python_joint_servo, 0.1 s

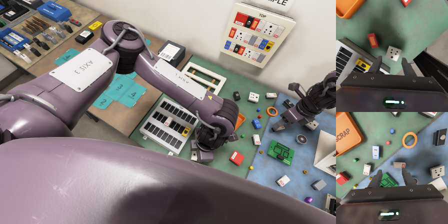R joints 91 50 -122 78 -60 7 -100, 516 -363 92, 0 1 -100, 64 -77 -1, 56. L joints 79 0 -112 100 -71 -15 -60, 297 -53 78, 0 1 -100, -94 -34 0, 56. Torso joints 844. Base. Camera 116 15 715, 44 14 -89, 30 -95 0
right.servo_j([1.595, 0.872, -2.129, 1.364, -1.041, 0.127, -1.749])
right.gripper.move(0.056)
left.servo_j([1.371, 0.007, -1.950, 1.752, -1.236, -0.266, -1.053])
left.gripper.move(0.056)
torso.move(0.844)
base.move(0.000, 0.000, 0.000)

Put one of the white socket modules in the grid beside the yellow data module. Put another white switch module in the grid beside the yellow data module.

right.servo_j([1.534, 0.838, -2.119, 1.239, -1.012, 0.153, -1.703])
left.servo_j([1.332, -0.005, -1.965, 1.718, -1.214, -0.298, -1.005])
